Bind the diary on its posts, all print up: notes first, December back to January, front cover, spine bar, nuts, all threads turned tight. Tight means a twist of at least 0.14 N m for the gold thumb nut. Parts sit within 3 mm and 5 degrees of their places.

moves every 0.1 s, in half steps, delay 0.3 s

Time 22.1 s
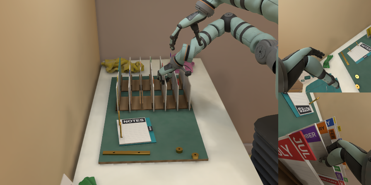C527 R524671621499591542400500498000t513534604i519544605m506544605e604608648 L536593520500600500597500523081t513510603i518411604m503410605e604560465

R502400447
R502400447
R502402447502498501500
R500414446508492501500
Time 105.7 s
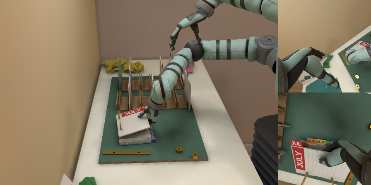C527 R496684557426546548541589478005t511532604i520548604m506550606e556624597 L536593520500600500597500523081t513510603i518411604m503410605e605559466

R565492509i500499500
R568488512497504501500
R556474522492514503500m500499500
R539460533487524506500
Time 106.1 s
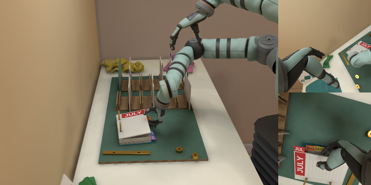C527 R504684558426547549542588479027t513520604i520560605m506559606e557623600 L537593520500600500597500523081t513510603i518411604m503410605e605559466

R525452540484530507500
R514448540484532508500
R510448541481532510500
R510448541481532510500
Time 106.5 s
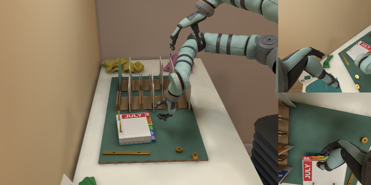C527 R515678564431548554536587468025t513520604i520559605m506559606e560618610 L537593520500600500597500523081t513510603i518411604m503410605e605559466

R511452543482532508500
R510454545484532508500
R510458545484532508500
R509462547484532508500
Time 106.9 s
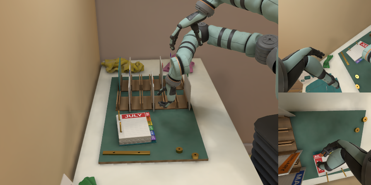C527 R517668574442552562520583448025t513520604i520559605m506558606e566611620 L537593520500600500597500523081t513510603i518411604m503410605e605560466

R510466549483530510500
R511470552481530510500
R512476555482532508500
R512480556484532508500
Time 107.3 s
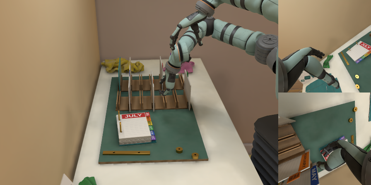C527 R519660585454558567501576435025t513520604i520559605m506558606e575606629 L537593520500600500597500523081t513510603i518411604m503410605e605560465

R513484559484532508500
R513488559481532510500
R515490560483530510500
R514490562484530508500
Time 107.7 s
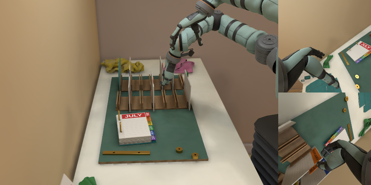C527 R522656597466565568479566428025t513520604i520559605m506558606e585602637 L537593520500600500597500523081t513510603i518411604m503410605e604560465

R513492564482532508500
R513492564481532510500
R514492562483532510500
R516492562484530508500
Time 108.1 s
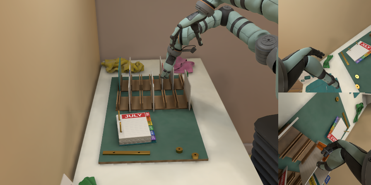C527 R524655611477572565458553427025t513520604i520559605m506558606e598599643 L537593520500600500597500523081t513510603i518411604m503410605e604560465

R515490564484530508500
R513492564483532510500
R514492562481532510500e537494504
R515492564482530508500e535498505
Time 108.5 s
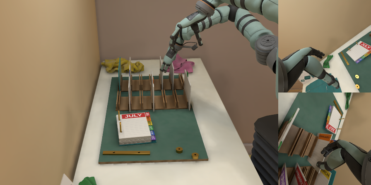C527 R527654625487580559438540433025t513520604i520559605m506558606e609595646 L537593520500600500597500523081t513510603i518411604m503410605e604560465

R516492562484530508500
R516492562483532510500
R515492564483532510500
R513492564484530508500
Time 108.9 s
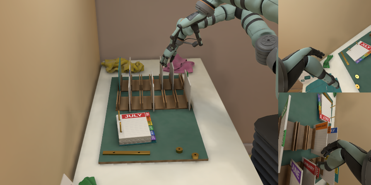C527 R530653641495587548419525447025t513520604i520559605m506558606e620592648 L537592520500600500597500523081t513510603i518411604m503410605e604560465

R516496562484530508500
R516498562483532510500
R516502562483532510500
R516506562484530508500
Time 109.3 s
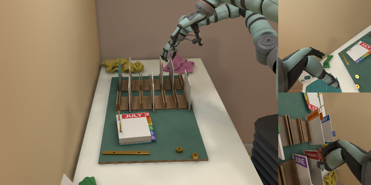C527 R533653654499592538408514463025t513520604i520559605m506558606e625591648 L537593520500600500597500523081t513510603i518411604m503410605e604560465

R514510557484528508500
R512512550486526507500
R511508537490520504500
R508504523494514504500
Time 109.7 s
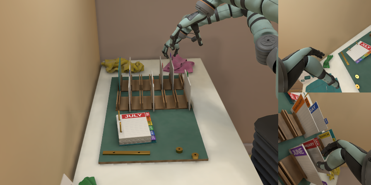C527 R536655667500597525401504485025t513520604i520559605m506558606e628591648 L537593520500600500597500523081t513510603i518411604m503410605e604560465

hold
hold
R503496499500500500500
R503496499
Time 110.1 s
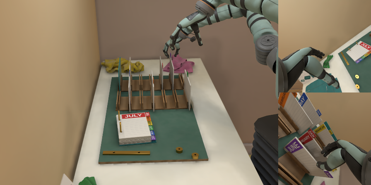C527 R537657675499598518400500498025t513520604i520559605m506558606e627592648 L537593520500600500597500523081t513510603i518411604m503410605e604560465

hold
Rt500501501i500497500m500497500
R503506497t500504501i500495500m500494500
R503518497t500504500i500495500
R501530498t500506500i500495500m500494500
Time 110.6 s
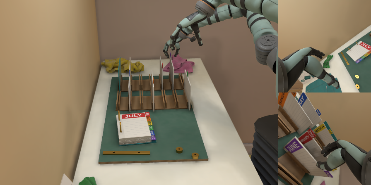C527 R537657675499598518400500498025t513520604i520559605m506558606e627592648 L537593520500600500597500523081t513510603i518411604m503410605e604560465

R501538498t500506500i500495500m500494500
R503542499i500495500m500494500
R503542499t500505500i500495500m500494500
R503532497t500505500i500494500m500494500
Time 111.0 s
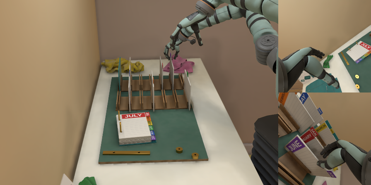C527 R537663675500598518400500498014t513525605i520553605m506551606e625593648 L537593520500600500597500523081t513510603i518411604m503410605e604560465

R503520497t500506500i500494500
R503508499t500501499i500494499m500499499
Rt501515494i499494497m499492495
Rt504529484i497488493m498485490
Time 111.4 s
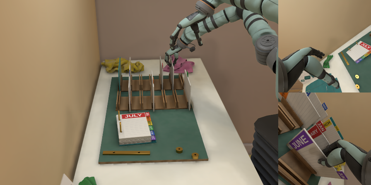C527 R537671675500598518400500498003t513530605i520547606m506545606e623594648 L536593520500600500597500523081t513510603i518411604m503410605e604560465

Rt506538475i495483490m497481487
Rt506537477
R503492497t505535478
R503480497
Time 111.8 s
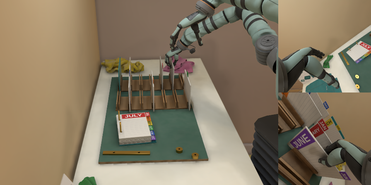C527 R537673675500598518400500498000t513533604i521544605m506544605e622594649 L537593520500600500597500523081t513510603i518411604m503410605e604560465

R503460497m497481488
R503432497
R503410497e527494498
R503396497
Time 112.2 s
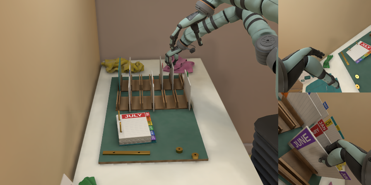C527 R537671675500598518400500498000t513533604i520544605m506544605e622594648 L536593520500600500597500523081t513510603i518411604m503410605e604560465

R503388497
R500386494500498500500
R498394488504496501500
R491422468513486501500
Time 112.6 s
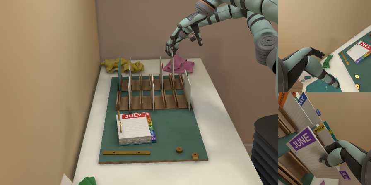C527 R537654675499598518400500498000t513533604i520544605m506544605e629592648 L537593520500600500597500523081t513510603i518411604m503410605e604560465

R487454447521478502500
R482480437525474502500
R483492435525472502500
R483498435525472502500
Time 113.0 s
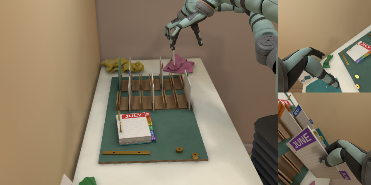C527 R536633671498598522400500493000t513533604i520544605m506544605e631589647 L537593520500600500597500523081t513510603i518411604m503410605e604560465

R482498437525472502500e490506504
R482496437523472503500
R484498438523472503500
R484500438525472502500
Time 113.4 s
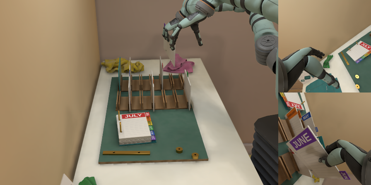C527 R531630657490590542404503471000t513533604i520544605m506544605e630589647 L537593520500600500597500523081t513510603i518411604m503410605e604560465

R484498438525472502500
R484498438525472502500
R485498440525472502500
R486498443525472502500
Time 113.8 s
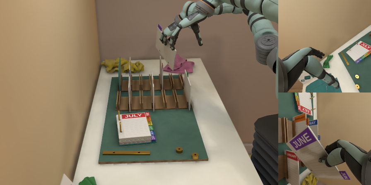C527 R527630645479582553411507454000t513533604i520544605m506544605e628589647 L537593520500600500597500523081t513510603i518411604m503410605e604560465

R486498443525472502500
R486500443525472502500
R486500445525472503500
R486500445525472503500
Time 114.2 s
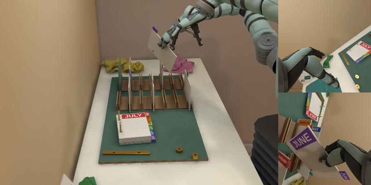C527 R522630631464569563424519437000t513533604i520544605m506544605e621590647 L537593520500600500597500523081t513510603i518411604m503410605e604560465

R486500445525472502500
R488500445525472502500
R487500447525472502500
R487500447525472502500
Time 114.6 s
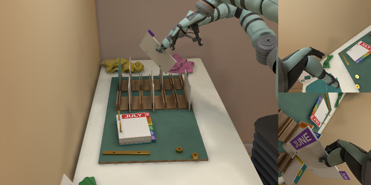C527 R519631621451557566437529428000t513533604i520544605m506544605e616592647 L537593520500600500597500523081t513510603i518411604m503410605e604560465

R489500448525472502500
R488502450525472502500
R487504452525472503500
R487506452525472503500
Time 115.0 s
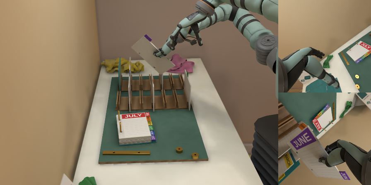C527 R515631609437544564452543423000t513533604i520544605m506544605e607594646 L537593520500600500597500523081t513510603i518411604m503410605e604560465

R489506452525472502500
R489508452525472502500
R488512454525472502500
R487518456525472502500
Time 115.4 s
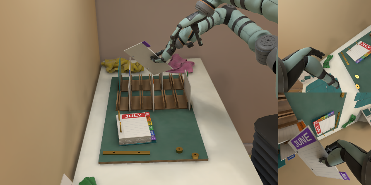C527 R511632598423531556468557424000t513533604i520544605m506544605e599597644 L537593520500600500597500523081t513510603i518411604m503410605e604560465

R489520457525472503500
R489524457525472503500e469514485
R490528459525472502500
R490528461527472502500t506535478m497480487
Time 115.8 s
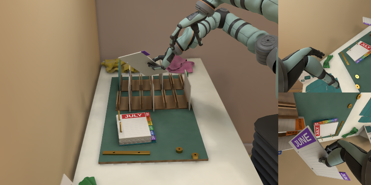C527 R507636588412521543483571432000t513533604i520544605m506544605e592601641 L537593520500600500597500523081t513510603i518411604m503410605e604560465

R490528461527472502500
R490528461525472502500
R491530464525474502500
R492532467525474503500
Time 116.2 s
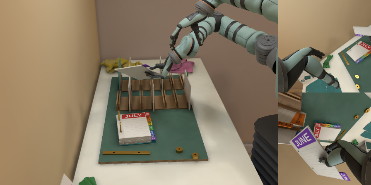C527 R504642579404512527495583445000t513533604i520544605m506544605e585605638 L537593520500600500597500523081t513510603i518411604m503410605e604560465

R492534467525472502500
R491538468525472502500
R492542471525472502500
R493548474525472502500
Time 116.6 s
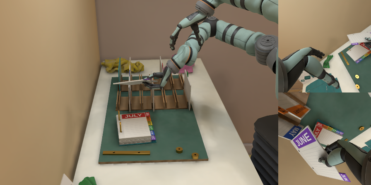C527 R501650569400506506504593464000t513533604i520544605m506543605e578610633 L537593520500600500597500523081t513510603i518411604m503410605e605560465

R493548475525472502500
R494548478523474503500
R495546481521476502500
R498534484516482502500
